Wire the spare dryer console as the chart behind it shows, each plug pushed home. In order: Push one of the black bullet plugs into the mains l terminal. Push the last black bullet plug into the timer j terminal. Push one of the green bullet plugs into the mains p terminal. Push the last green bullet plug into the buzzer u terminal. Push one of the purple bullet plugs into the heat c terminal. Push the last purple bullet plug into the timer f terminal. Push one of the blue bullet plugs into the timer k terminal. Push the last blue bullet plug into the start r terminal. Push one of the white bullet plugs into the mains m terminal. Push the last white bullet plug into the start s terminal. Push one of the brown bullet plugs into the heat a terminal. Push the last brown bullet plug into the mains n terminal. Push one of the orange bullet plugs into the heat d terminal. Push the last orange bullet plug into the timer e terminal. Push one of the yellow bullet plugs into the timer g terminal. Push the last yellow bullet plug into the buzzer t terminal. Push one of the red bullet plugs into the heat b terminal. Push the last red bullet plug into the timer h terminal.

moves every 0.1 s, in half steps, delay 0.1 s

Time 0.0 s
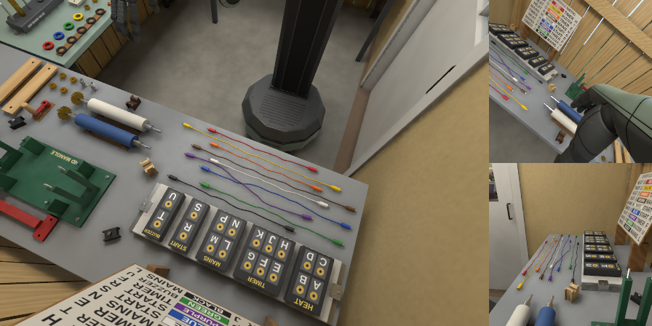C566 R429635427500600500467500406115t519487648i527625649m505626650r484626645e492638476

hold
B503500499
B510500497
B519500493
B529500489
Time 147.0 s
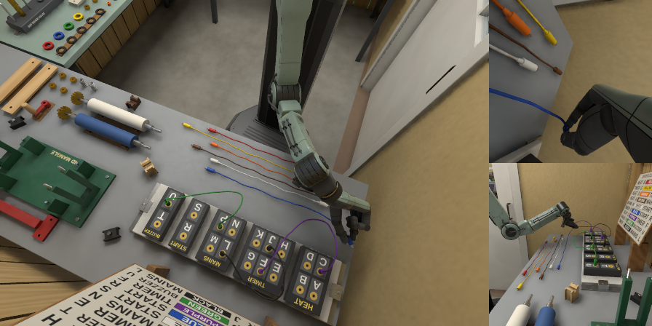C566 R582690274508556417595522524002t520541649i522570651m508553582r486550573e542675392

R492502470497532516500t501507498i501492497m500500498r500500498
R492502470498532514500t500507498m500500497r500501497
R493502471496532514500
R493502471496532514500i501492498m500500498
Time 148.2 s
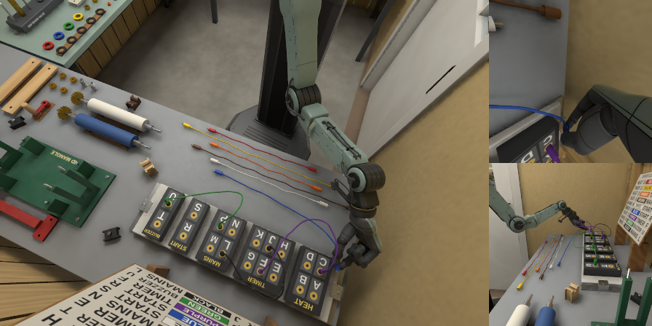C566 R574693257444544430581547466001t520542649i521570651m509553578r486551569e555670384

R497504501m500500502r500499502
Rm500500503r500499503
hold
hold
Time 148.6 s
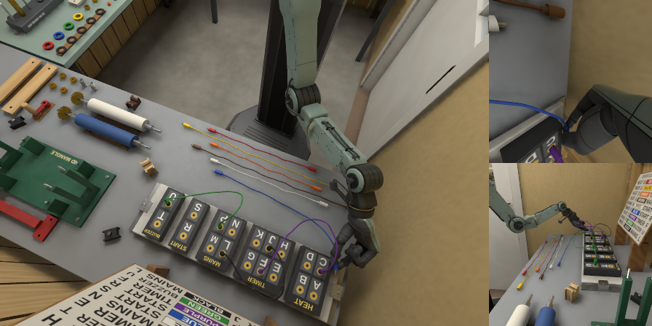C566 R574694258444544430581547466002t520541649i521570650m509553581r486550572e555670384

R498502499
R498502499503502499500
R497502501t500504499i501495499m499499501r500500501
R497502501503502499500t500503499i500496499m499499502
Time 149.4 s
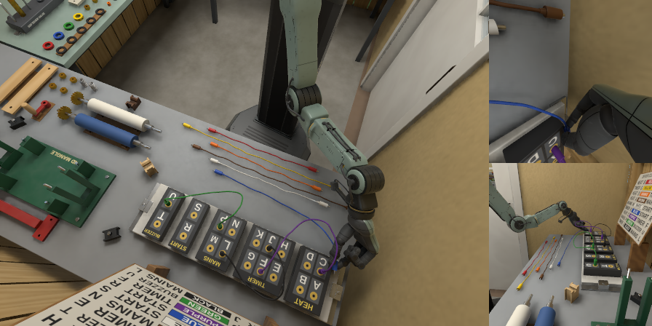C566 R573694258443547432581548465002t519541649i521570651m508552584r486549575e555669383

Rm500500502r500500501
Rr500500501
Ri500498500
Rm500500501r500500501
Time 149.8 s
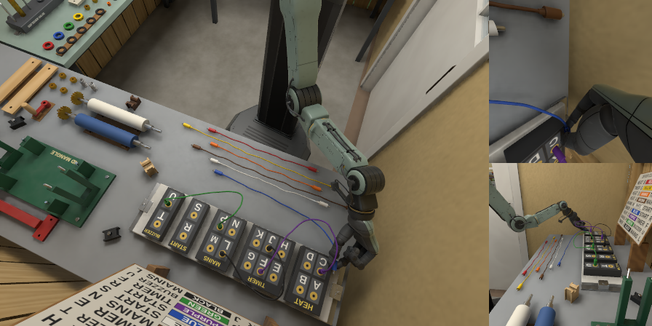C566 R573695258443548433581547465002t519540649i521569650m508552586r486549576e555669382

Rt502506498i501497499r500500501
R500498500t502511497i501492498
R503494499t503516495i502487496m500500497r500501497
R508486501502500496500m500500496r500500497
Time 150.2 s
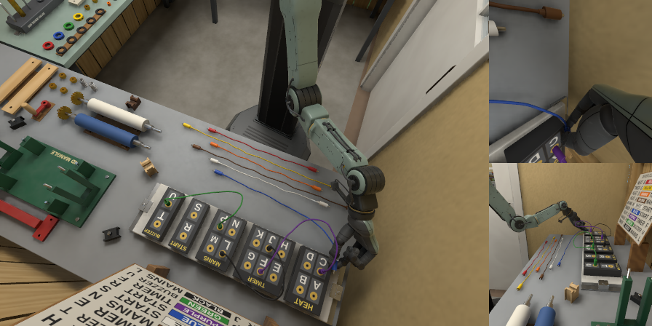C566 R573694258443548433581547465000t519542648i521570651m508552586r486549576e555669382

R511476509505502494500t502509498i502491497r500500497
R509474528509506489500t501507498i501492497m500500496r500501497
R506476545513510482500m500500496r500501497
R503480561517512477500i501491497r500501497
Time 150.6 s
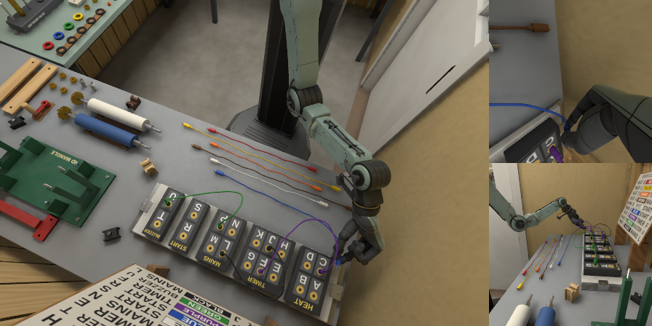C566 R575689264445557439584542465000t520542649i521570651m508552581r486550572e555669382

R499482570520514474500t502510497i502490497m500500497r500501497
R499484576521516472500t502511497i502488497m500501497r500501497
R498488578521518472500t502513496i502487496
R497486580521518472500t502514496i502485495m500501498r500501498
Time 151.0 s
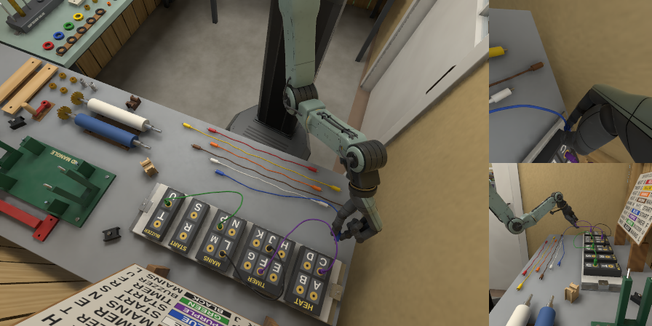C566 R576687281453576454587530461000t520542648i522570651m508553577r486551568e552672387

R495486579521518472500t502516495i502484494
R489486568520518474500
R481490553520520474500
R469492534519520473500t502515495
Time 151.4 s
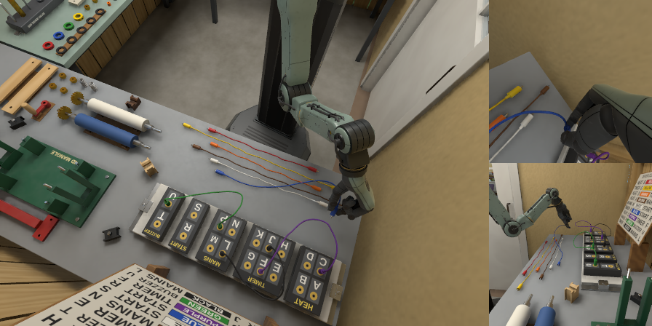C566 R574684297466590472586518452000t520542648i521569651m508554576r486552567e548675391

R460494521519522473500
R453496516519522473500
R451498515516522474500t502513496i502487495
R450498515515524476500t501508498i501491497
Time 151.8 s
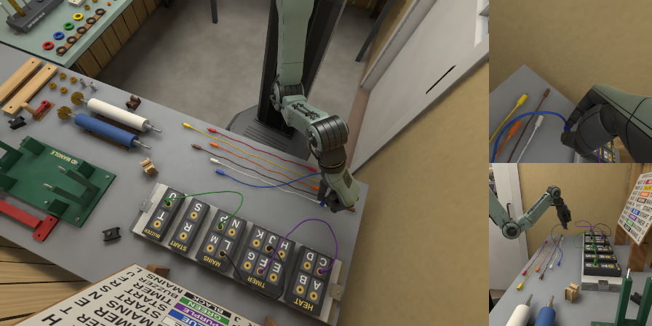C566 R565684302482598488580508441000t520542648i521569651m508554576r486552567e542675391

R449498516517526477500t501507498i501493498
R449500516515524476500r500500501
R447500516515524476500
R447500511517524477500m500500501
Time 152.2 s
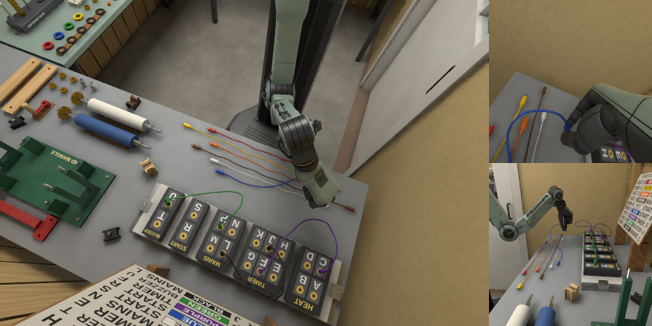C566 R554683306500600502568502427001t520542648i521570651m508554576r486552568e535676393

R446500502515522476500
R441500480515520476500
R434498457514518478500
R430498436514516480500t501508498i501491497
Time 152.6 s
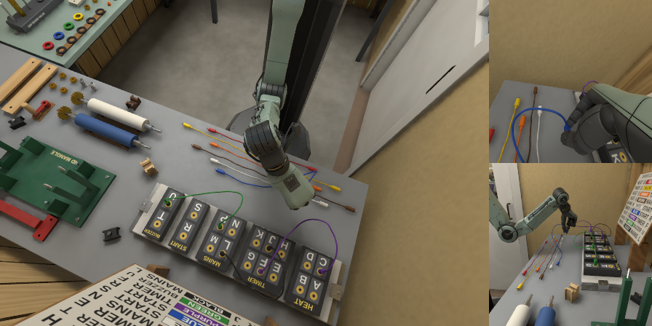C566 R542683302519597512556500417001t520542648i521570651m508554577r486552568e527674389

R427498423514516478500t501507498m500500499
R430498422514516478500t501508498i501490497
R434498428512514479500t502510497i502489497r500500499
R441500436509512480500t502512497i502487496
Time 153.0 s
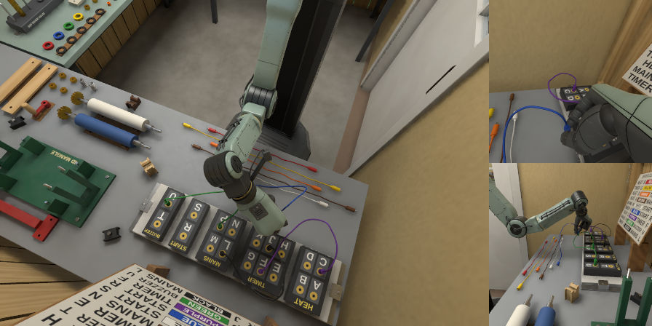C566 R527683286537590520546501411001t520542648i521570651m508554576r486552568e515663375

R448502441508512482500t502514496i502486495
R452504446509512484500t502516495i503484494
R456508452508510486500
R463516459506508487500
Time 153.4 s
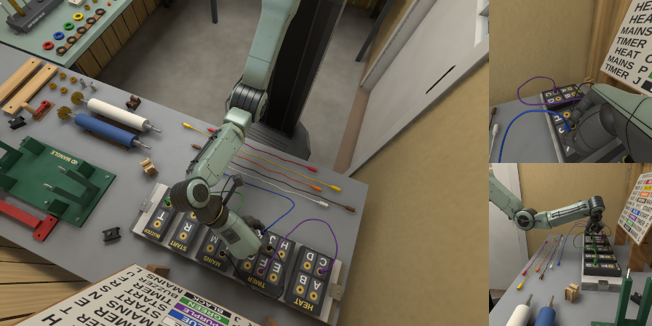C566 R517683274551582524539502408000t520542649i522569651m508554576r486552567e506651364

R477520472503506493500
R492518488
R499512497
Rt501512496i501487496
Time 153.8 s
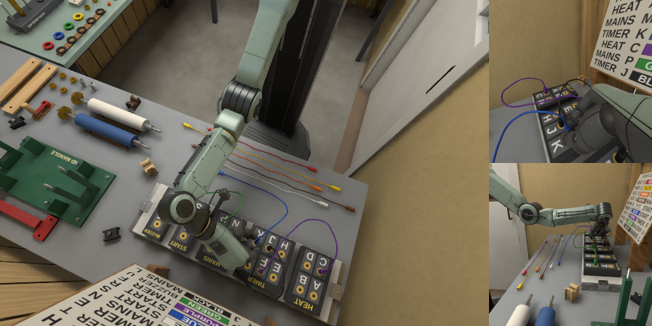C566 R513687271555580524537503407000t520542648i522569651m508554576r486552567e503646361

Rt501507498i500492498
R501502498500500500500i500493498
Rr500500501
Ri501491497m500500501
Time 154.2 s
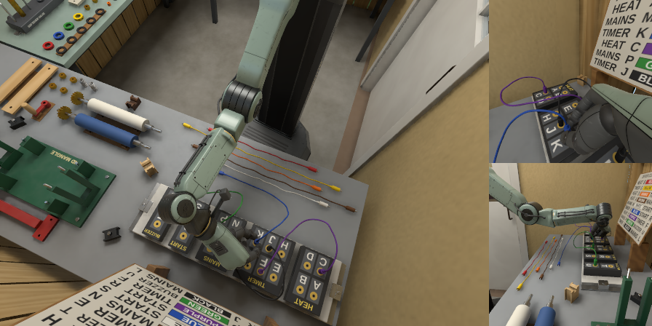C566 R514687271555580524537503407001t520542648i521570651m508554576r486552567e503646361

R502498501
hold
R499504502499500497500
R499510502501500494500
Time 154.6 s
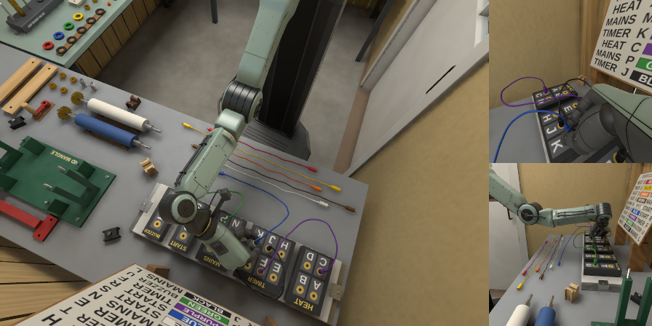C566 R514687271555580524537502407001t520542649i521570651m508554577r486552568e503646361

R500512500
R500512500
R500510500t500507498
R500510500
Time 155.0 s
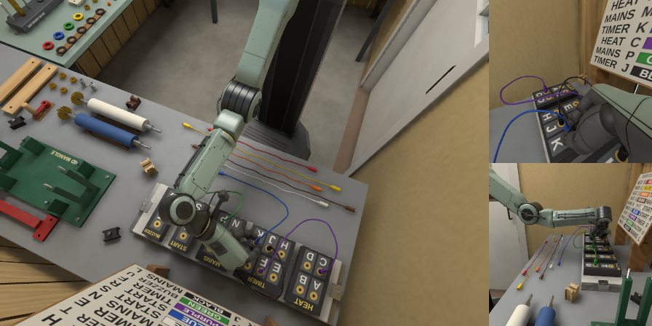C566 R514689271557578524537502407001t520542649i521570651m508554577r486552568e503646361

R500508500t500508498i502490497
Rt500510497i502489496m500500499
Rt500512497i502487496
Rt501513496i502486495r500500499
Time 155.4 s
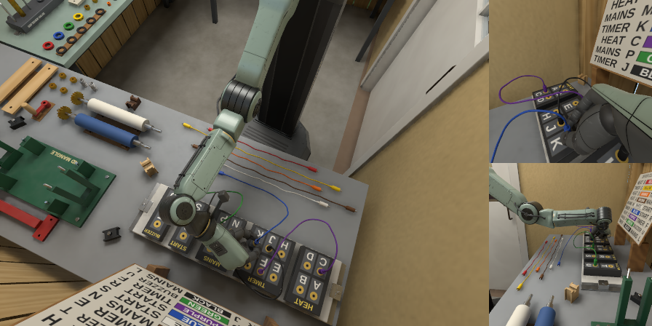C566 R514690271557578524537501407001t520541649i522569650m508554576r486552568e503646361

Rt501515496i502484495
Rt501516495i503484494
R499506502
Ri503484494
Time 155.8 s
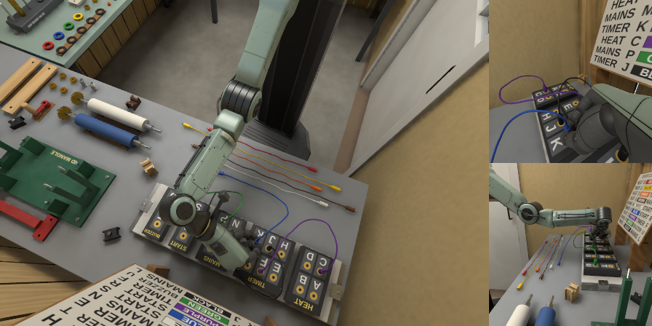C566 R514690271557578524537501407000t520541649i522568650m508554576r486552567e503646361

hold
hold
hold
hold
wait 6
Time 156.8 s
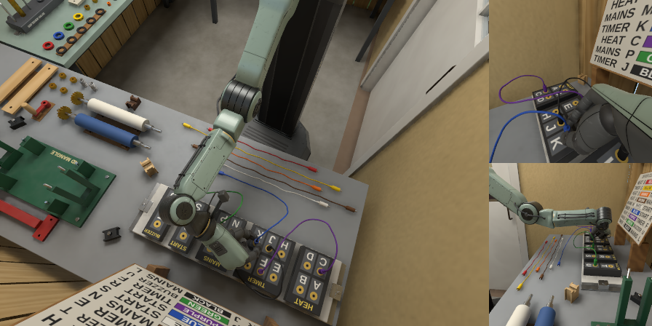C566 R514690271557578524537501407000t519541649i523568650m508554576r486552567e503646361

hold
hold
hold
hold
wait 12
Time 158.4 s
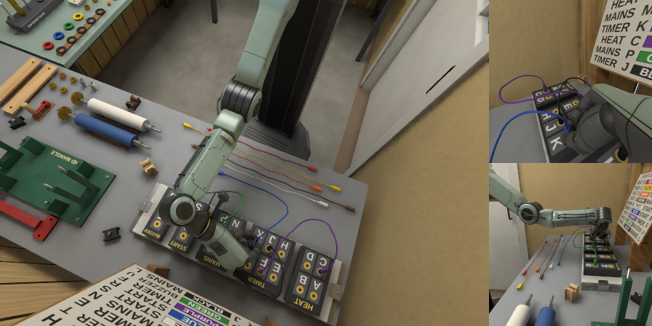C566 R514690271557578524537501407000t519542649i523568650m508554576r486552567e503646361

hold
Rt503525491i503476490m500500501r500500501
R502506501t504532486i505469485
R502510501t504533486i505468485
R499514502t505533486m500501499
R499516502r500500499
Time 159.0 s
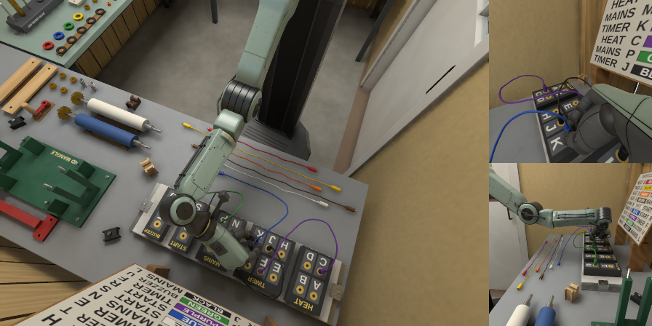C566 R514690271557578524537501407000t517543648i523568650m508554577r486552568e503646361

R501520503
R501522503
R499520502
R501520503
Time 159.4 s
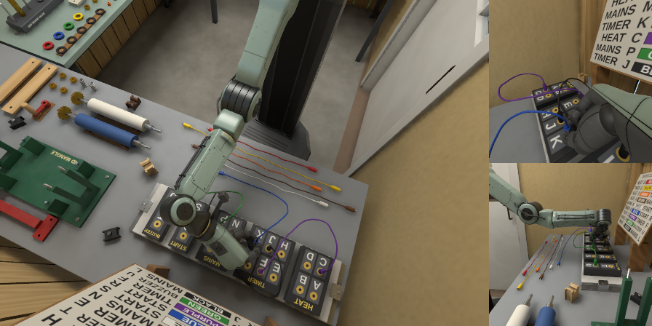C566 R514692271557578524537501407000t518543648i523568650m508555576r486552567e503645361

hold
hold
hold
R501514503t505529488i504471486m500499501r500499501
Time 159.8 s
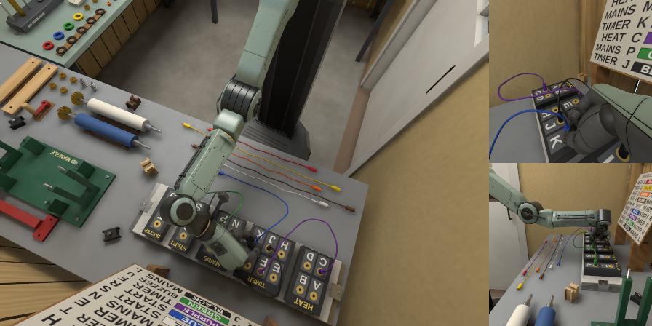C566 R514692271557578524537501407000t518543648i523568650m508555576r486552567e503645361

R501510503500500500500t503515495i501486494m500499506r500498505
R500506500t502498500i499503499m500498509r500500508
R498498499t502492501i498509500m500499507r500498510
R495488498t502491500i498510500r500498508
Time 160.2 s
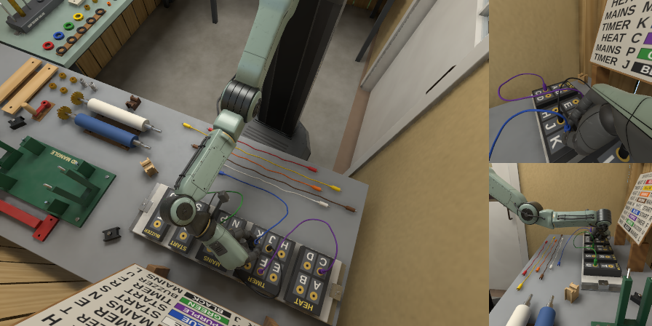C566 R514692271557578524537501407003t519540648i522572650m508552584r486550575e503646361

R487474494t502491500i498509500m500500503
R477456492499500502500t500497500i499503500
R472444489498502505500m500500503
R475440491499504513500t499502500i500498500m500500503
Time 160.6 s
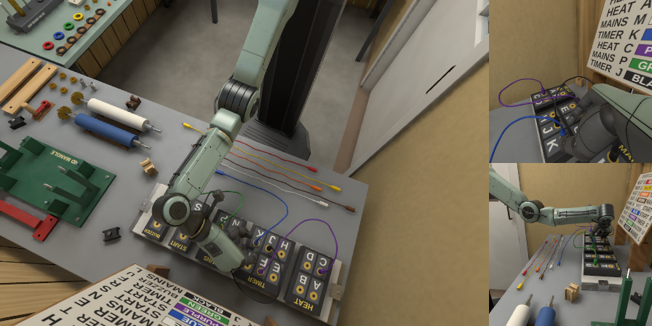C566 R509683269556580522536501407014t520533649i520579650m508552586r486548579e500642359

R485446495499504522500
R497452497496506529500t500501500m500500502
R504458502496508533500
R506460507497510536500
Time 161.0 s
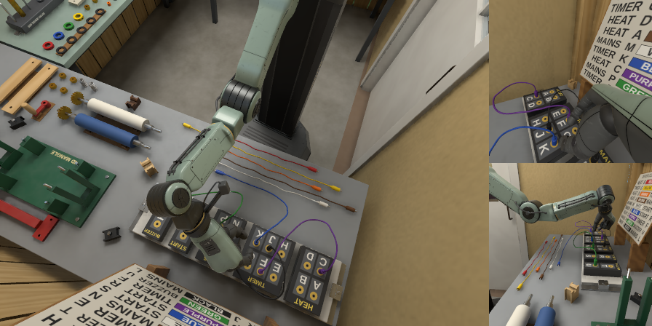C566 R507671268536592517530506405011t519535649i521578650m508552589r486548579e504645360

R505460513497512536500
R501464527498512534500
R496472542498512534500
R494482557498512534500
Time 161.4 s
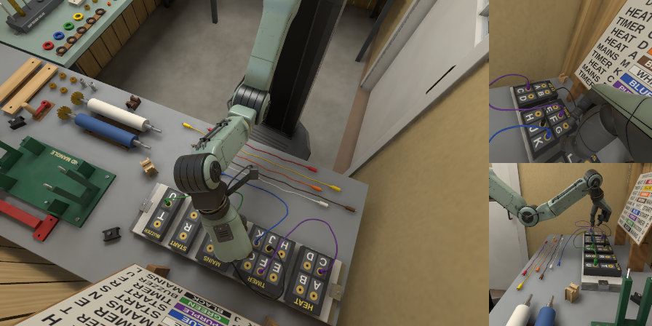C566 R506664274515598512519509402011t519535649i521578650m508552589r486548580e512652363

R489492568498514534500
R489500574500516535500
R488502576502516534500
R488504576502516534500
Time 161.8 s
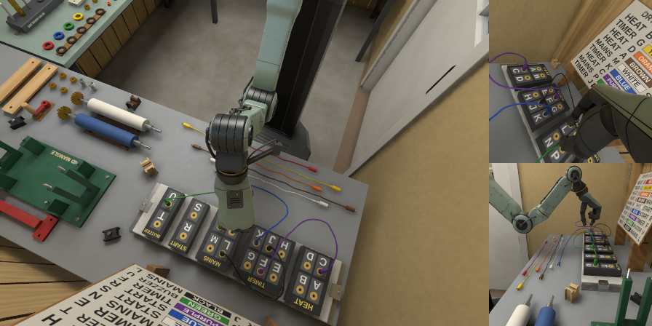C566 R502663289490599510504510401011t519535649i521578650m508552589r486548580e519663373

R487504573502516534500
R488504569504516535500
R491508564506514536500
R492520558506514536500
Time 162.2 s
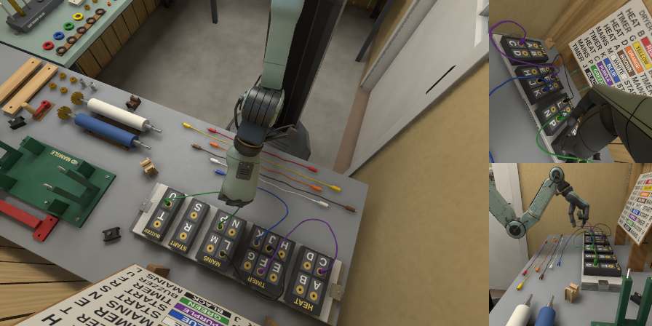C566 R498664305467593513489509401011t519535649i521578650m508552589r486548580e527671383

R491536553506512536500
R492558551505510537500
R494576548505510537500
R493584545505510537500
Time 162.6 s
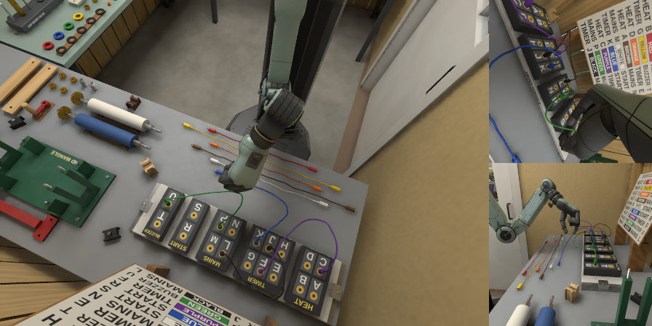C566 R495675317444581519477507403011t519535649i521578650m508552589r486548580e535679401

R494586541505510537500
R495584540505508537500
R493580539505508537500
R491572535503508532500
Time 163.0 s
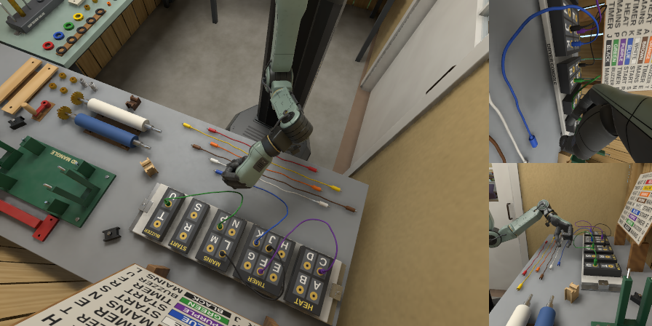C566 R493694327424559527468502405011t519535649i521578650m508552589r486548580e538684421

R487560529502504525500
R486542520502502514500
R488524512503502508500
hold
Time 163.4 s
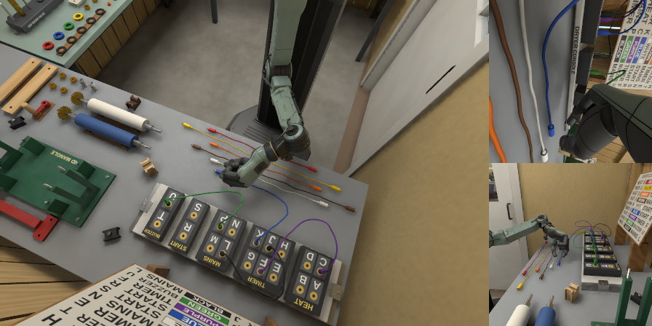C566 R490701331418550530466500406011t519535649i521578650m508552589r486548580e538684428

R497502501
R500500500
hold
R500502500
R495512502
R489524504
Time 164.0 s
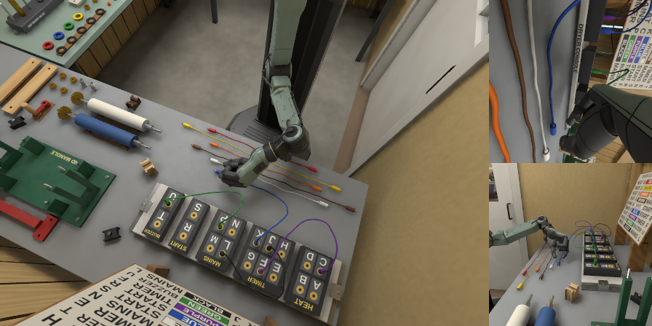C566 R490702331419550530466500406011t519535649i521578650m508552589r486548580e538684428

R487530505
R488532503498502499500
R493524501
R498514499
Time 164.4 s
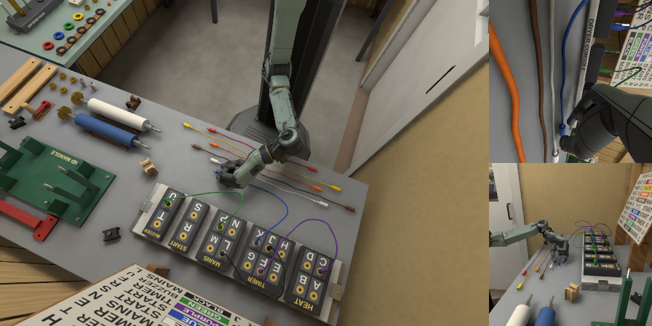C566 R487708332419550531465500406011t519535649i521578650m508552589r486548580e538684429

R500506500
hold
hold
hold
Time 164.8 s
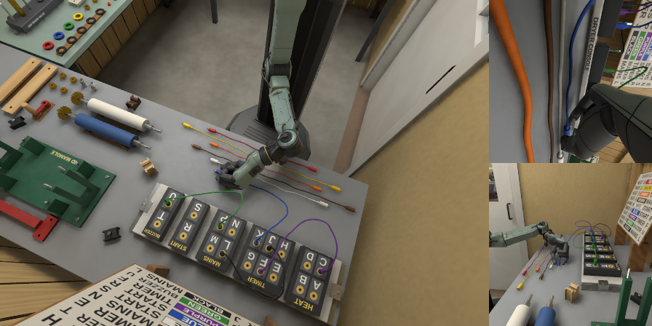C566 R487709332419550530465499406011t519535649i520578650m508552589r486548580e538684430

Rt500503500i500497500
Rt500505500i500496500
hold
Rt500505500i501494500
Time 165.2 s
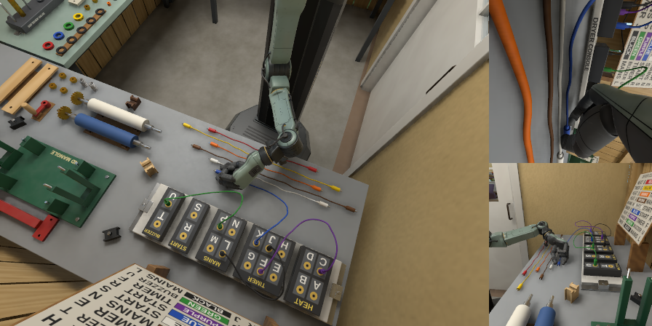C566 R487709332419550530465499406006t519539649i521576650m508552589r486548580e538684430

Rt500504500i501494500
Rt500504500i501493500
Rt500504500i501492499
Rt500504500i501491499
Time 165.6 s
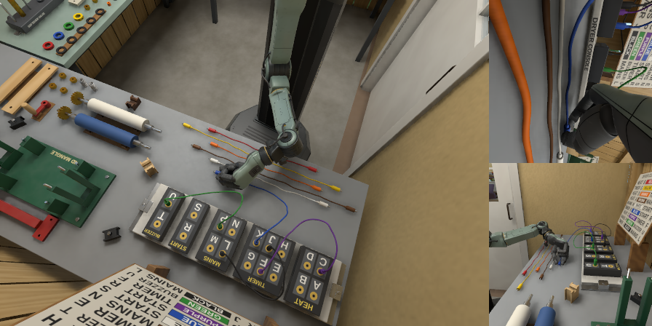C566 R487709332419550530465499406001t519542649i521573651m508552589r486548580e538684430

Rt500502499i501494498
Rt501506498i502491497m500500498r500500498
Rm500500496r500500496
Rt501507498i502490498
